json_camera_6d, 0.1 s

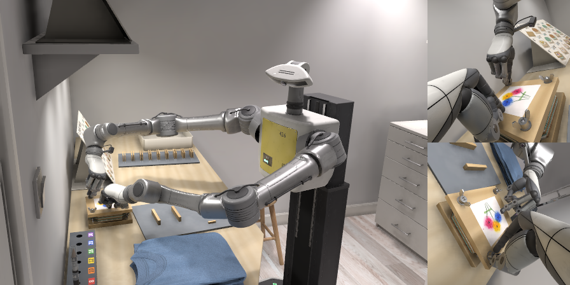R -479 199 1642, -38 91 14, 55 34 -76, 1, tips 16 37 134, 18 60 135, 7 48 69, -11 44 61. L -384 238 1564, -37 70 61, 81 57 -15, 0, tips 22 -47 87, 18 -55 135, 7 -47 81, -11 -44 71. Base. Camera 772, 2 -95 -30
{"right": {"position": [-0.479, 0.199, 1.642], "rotation": [0.740, 0.212, 0.638, 0.555, 0.344, -0.758], "gripper": 0.001, "thumb": [0.016, 0.037, 0.134], "index": [0.018, 0.060, 0.135], "middle": [0.007, 0.048, 0.069], "ring": [-0.011, 0.044, 0.061]}, "left": {"position": [-0.384, 0.238, 1.564], "rotation": [0.450, -0.434, 0.780, 0.811, 0.565, -0.153], "gripper": 0.000, "thumb": [0.022, -0.047, 0.087], "index": [0.018, -0.055, 0.135], "middle": [0.007, -0.047, 0.081], "ring": [-0.011, -0.044, 0.071]}, "base": [0.000, 0.000, 0.000]}

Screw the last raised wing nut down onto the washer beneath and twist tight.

{"right": {"position": [-0.480, 0.203, 1.644], "rotation": [0.702, 0.183, 0.688, 0.602, 0.364, -0.711], "gripper": 0.003, "thumb": [0.016, 0.035, 0.134], "index": [0.018, 0.063, 0.135], "middle": [0.007, 0.048, 0.069], "ring": [-0.011, 0.045, 0.061]}, "left": {"position": [-0.384, 0.257, 1.568], "rotation": [0.440, -0.439, 0.783, 0.825, 0.541, -0.160], "gripper": 0.000, "thumb": [0.023, -0.047, 0.087], "index": [0.019, -0.048, 0.132], "middle": [0.006, -0.047, 0.081], "ring": [-0.011, -0.044, 0.071]}, "base": [0.000, 0.000, 0.000]}
